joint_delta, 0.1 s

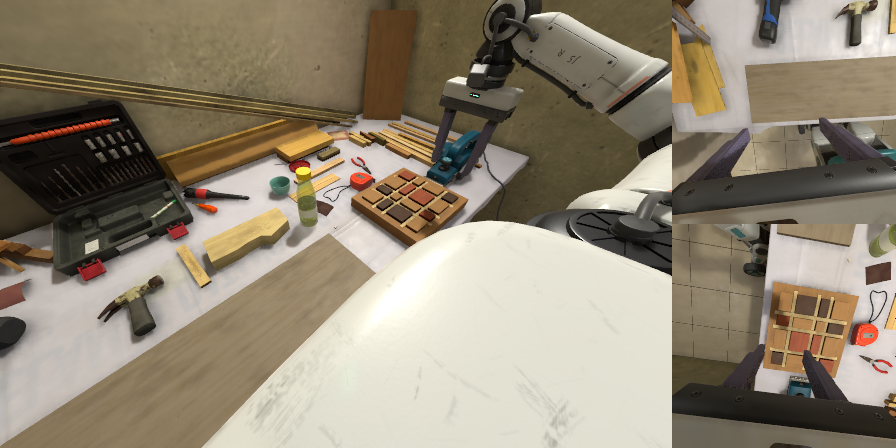R joints 79 108 -60 97 -84 108 -94, 253 -606 181, 0 -1 -100, 100 -9 0, 70. L joints 116 74 -84 121 113 -112 51, 330 331 225, 0 0 -100, 0 -100 0, 128. Torso joints 362. Base. Camera 125 -59 463, 48 -51 -71, -73 -68 0

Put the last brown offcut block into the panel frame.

R475501522498507498500500 B500500500
